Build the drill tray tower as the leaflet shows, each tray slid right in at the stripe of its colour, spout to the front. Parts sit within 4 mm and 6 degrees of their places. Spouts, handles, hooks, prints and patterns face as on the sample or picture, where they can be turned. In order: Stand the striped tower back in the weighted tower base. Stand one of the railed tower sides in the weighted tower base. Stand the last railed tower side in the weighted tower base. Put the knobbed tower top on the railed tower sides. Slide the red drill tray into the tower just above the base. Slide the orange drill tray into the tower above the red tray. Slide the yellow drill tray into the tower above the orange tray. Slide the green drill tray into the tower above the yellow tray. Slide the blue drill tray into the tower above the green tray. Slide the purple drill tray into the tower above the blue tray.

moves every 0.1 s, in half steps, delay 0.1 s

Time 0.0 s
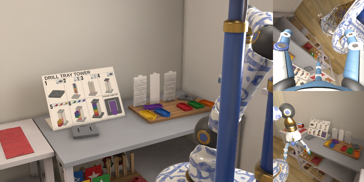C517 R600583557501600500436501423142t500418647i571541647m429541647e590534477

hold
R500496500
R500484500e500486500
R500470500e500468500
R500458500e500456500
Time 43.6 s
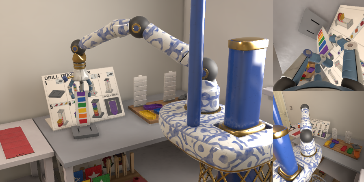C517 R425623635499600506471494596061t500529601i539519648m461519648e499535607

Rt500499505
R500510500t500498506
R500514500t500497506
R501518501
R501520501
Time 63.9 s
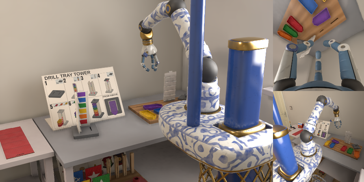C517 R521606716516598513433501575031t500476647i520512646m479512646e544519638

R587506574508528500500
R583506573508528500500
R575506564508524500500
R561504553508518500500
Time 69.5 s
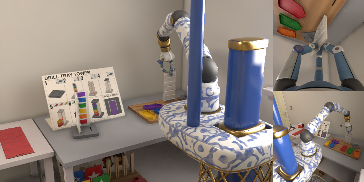C517 R545620736519597516456494589000t500490646i506505643m496505645e549531651

R499454493
R493446470500510503500
R486454443499524504500
R481466424497532506500
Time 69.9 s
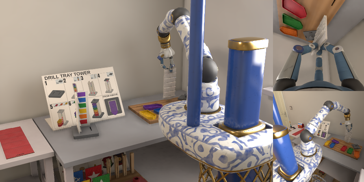C517 R545612734519597515458494590000t500490646i506505643m496505645e549527648

R476476414499538507500
R475482409499540507500
R474482408497540506500
R474482408494540506500
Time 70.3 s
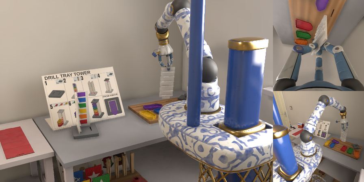C517 R540606714517598510486492599000t500490646i506505643m496505645e547513633

R474484408494540506500
R475484409496542504500
R474482408496542504500
R472482409496540504500
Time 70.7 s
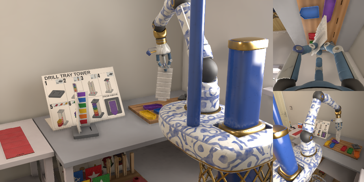C517 R534603695516599503515494599000t500490646i506505643m496505645e547506621

R469484409494540503500
R462486408493540501500
R457488408493540501500
R447488409494540500500
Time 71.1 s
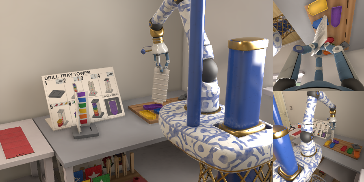C517 R527600676514599496542497591000t500490646i506505643m496505645e549501610

R440490411494542500500
R428494413494540500500
R420498419494536500500
R413502426494532500500
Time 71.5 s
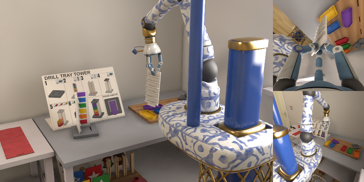C517 R514598658512599490566500575000t500490646i506505643m496505645e548499604

R406504433496530499500
R403506441496526499500
R398510449496524499500
R394512456497522500500
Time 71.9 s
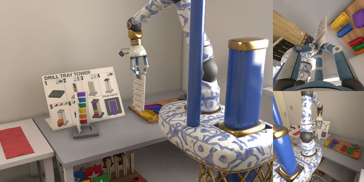C517 R494599644511598485580500560000t500490646i506505643m496505645e540502604

R391514458497520500500
R391514461497518500500
R391516464497518500500
R391520467497518500500
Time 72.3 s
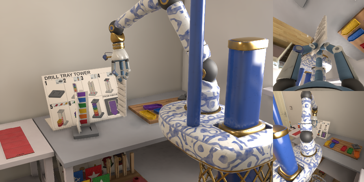C517 R471602635510598482588500548000t500490646i506505643m496505645e526509606

R391522470497518500500
R393526477497518500500
R395530482497518500500
R410534494497516500500
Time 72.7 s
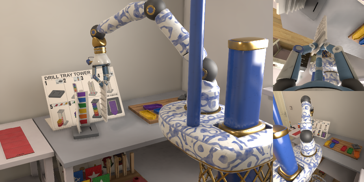C517 R449607629509597479593499536000t500490646i506505643m496505645e510521608

R428534504499512501500
R460522508
R487506507501502501500
R500498503
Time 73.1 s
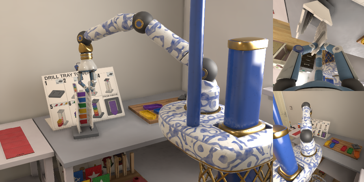C517 R436613629508597477596499529000t500490646i506505643m496505645e503531610

hold
hold
hold
R500498503
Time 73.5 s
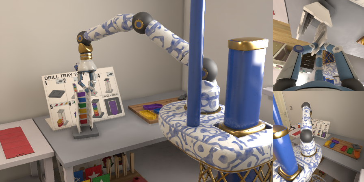C517 R437613629508597477596499529000t500490646i506505643m496505645e503531610

R500498503
hold
R501498501
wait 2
R497506508500502500500
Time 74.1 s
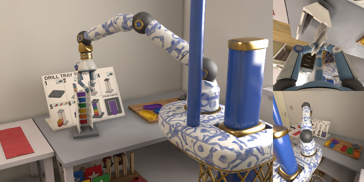C517 R437613629508597477596499529000t500490646i506505643m496505645e503531610

R496514516500504500500
R496516513500504500500
R499510504
R500504500
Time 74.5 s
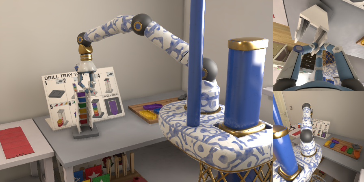C517 R436615631507597477596499527000t500490646i506505643m496505645e502533611

hold
hold
hold
hold
hold
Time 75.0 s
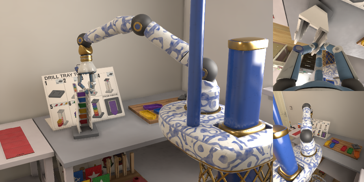C517 R436616631507597477596499527000t500490646i506505643m496505645e502533611

hold
R500500497
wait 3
R499500501
R499504501
R499508501
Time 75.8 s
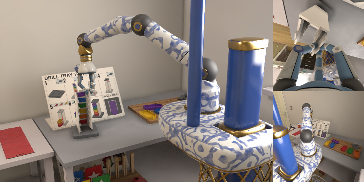C517 R435616631507597477596499527000t500490646i506505643m496505645e502533611

R500510500
hold
R501502501
hold
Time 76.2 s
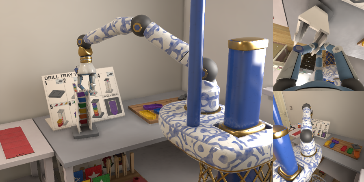C517 R435617631507597477596499527000t500490646i506505643m496505645e502534611

R500502500
hold
R500508500
R501516501
R501520501
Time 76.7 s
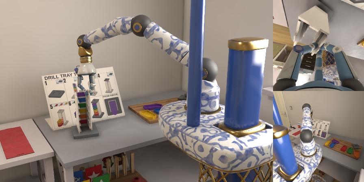C517 R435618631507597477596499527000t500490645i506505643m496505645e501534612

R501522501499500499500
R501524501
R500524500
hold
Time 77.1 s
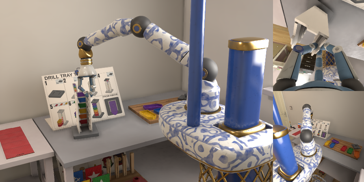C517 R436620632507597477596499527000t500491645i505505643m496505645e501535612

R500520500
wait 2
R500512500t500515491i484490488m518488486
R500506500t500500501i499500500m501500500
R500502500t500499500i501500500m499500500
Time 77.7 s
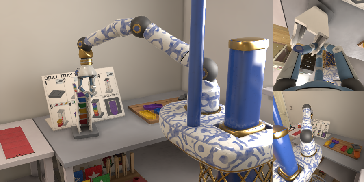C517 R435620632507597477596500527000t500491645i505506643m496505645e501535612

R500500500t500499500i501500500m499500500
Rt500499499i501500499m499500499
Rt500498499i501501499m499500499
Rt500491500i508503501m490504500
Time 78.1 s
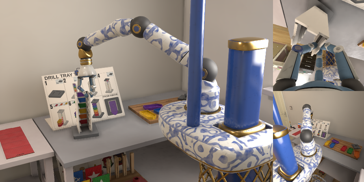C517 R435620632508597477596499527006t500488646i508507644m493507646e501535612

Rt500489500i508503502m489504500
Rt500493501i508502503m490503501
Rt500498501i505501502
R500496500t500497501i506503501m495502501
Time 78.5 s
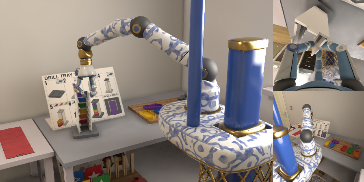C517 R435620632508597477596499527023t500478646i515510645m484510646e501535612

R500474500t500494500i508504500m493504500
R501450501t500494500m494503500
R507432513500502500500i504502500
R517432528501504499500
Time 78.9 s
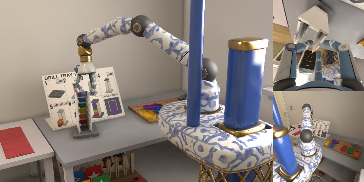C517 R435615632507597477596499527036t500473646i522513646m478513646e502534612

R539452551504512499500
R563480570506518497500
R577502575507524496500
R582514574509526497500
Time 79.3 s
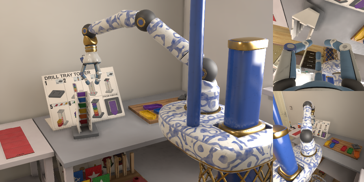C517 R445605644506598479598497517039t500472646i524514646m476514646e510526614

R584520571509526497500
R586522570509524497500
R584524568509524497500
R584526566509526497500
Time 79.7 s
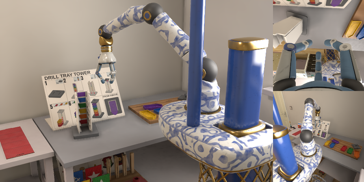C517 R462610659504599484600495498039t500472646i524514646m476514646e517520617

R584526566509526497500
R586528567509526497500
R584528568510526499500
R584526566510526499500
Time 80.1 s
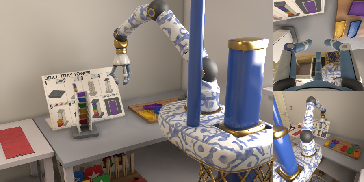C517 R478615671503599488598494482039t500472646i524514646m476514646e521518620

R584526566508526500500
R583526567508526500500
R584528568508526500500e525506534
R584528566508526500500e525508537
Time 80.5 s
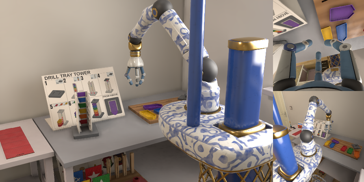C517 R498621687501600494592496461039t500472646i524514646m476514646e527518627

R584528566508526500500
R584526566508526500500
R586526567507528501500
R586528567508528503500
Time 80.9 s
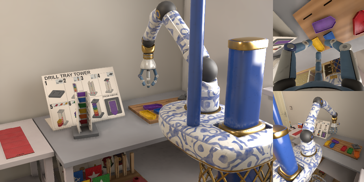C517 R515627701500600499583499444039t500472646i524514646m476514646e532522635

R586528567508526503500
R583526567508526503500
R583526567508526503500
R583526567507526504500
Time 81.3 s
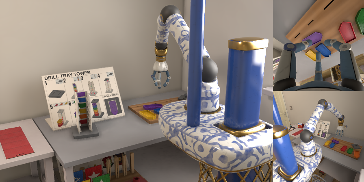C517 R533633715498600504570504429039t500472646i524514646m476514646e538528644

R584528566507526504500
R586528567507526504500
R586526567507526504500
R586526567507526504500
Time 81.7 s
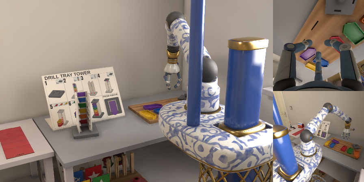C517 R551639729496600509555509417039t500472646i524514646m476514646e547537654

R584528566507526504500
R580528564508526506500
R572524558508522506500
R559518548507518504500
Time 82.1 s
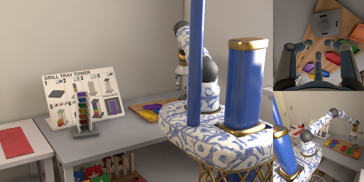C517 R568645743495599514538515409039t500472646i524514646m476514646e558549662

R534510528504512501500
hold
hold
hold
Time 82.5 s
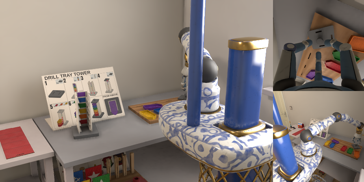C517 R574647748495599516532517407039t500472646i524514646m476514646e561553664

R500516500
R499532499
R499540499
R499538499
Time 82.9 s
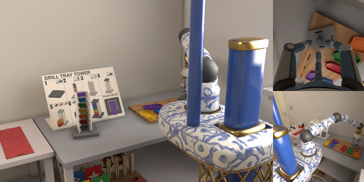C517 R574651748495599516532517407039t500472646i524514646m476514646e561556665

R500534500
R500530500
R500518500
hold
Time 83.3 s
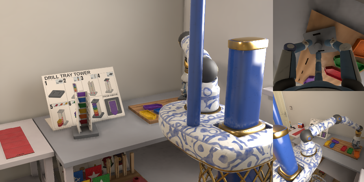C517 R574658748495599516532517407039t500472646i524514646m476514646e561560666

hold
hold
Rt500505500i496498500m504498500
hold
R500500500t500505500m504498500
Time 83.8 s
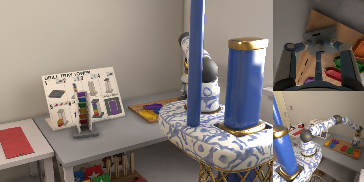C517 R574658747495599516532517407036t500474646i522513646m478513646e561560666

Rt500505500i496498500m504498500
Rt500505500m504498500
Rt500505500i497498500m504498500
Rt500505500i496498500m504497500
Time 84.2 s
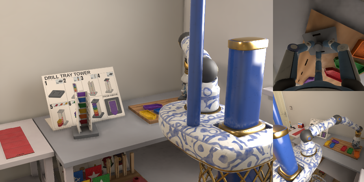C517 R574658747495599516532517407025t500480647i518511646m482511646e561560666

Rt500499500i496498500m501499500
Rt500506497i494496497m507496496
Rt500518490i480488487m521487486
Rt500528484i469482476m532482476
Rt500522488i475486483m526485483
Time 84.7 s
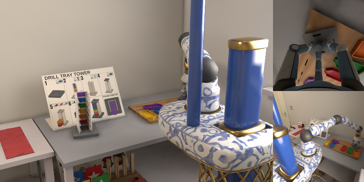C517 R574658747495599516532517407019t500483646i515509645m485509645e561560666

hold
Ri476485483
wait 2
R500476500
R497452497500498500500
R477440483500490500500
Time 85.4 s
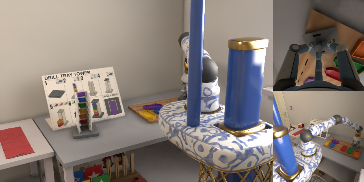C517 R574657748495599516532517407019t500483646i515509645m485510646e561559666

R455440466499480499500t500522487i474484481m526483481
R432444449496470496500t500525485i471482478m529482478
R421450440494464494500t500527483i468481474m532480474
R415452437496462496500t500528482i467480472m534479472
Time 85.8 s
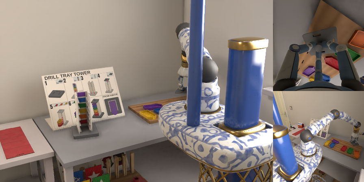C517 R564643740494599514547515413019t500484646i515509645m485509645e553542658

R414452436496460496500
R414454433496460496500
R413454434496460496500e471444450
R414452436496460496500e476448450
